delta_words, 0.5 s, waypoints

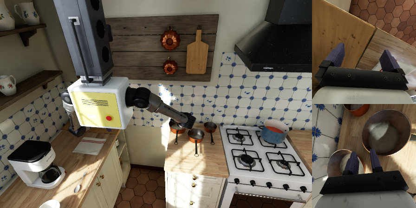R 240 1043 1264, 64 72 28, 20 19 -96, 32. L -515 1098 1348, 13 99 4, 7 3 -100, 94. Base. Camera 1178, -2 53 85, 100 5 0

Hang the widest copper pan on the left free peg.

R right 1 up 1 tipaway 0 L right 1 tipaway 0 B500564500
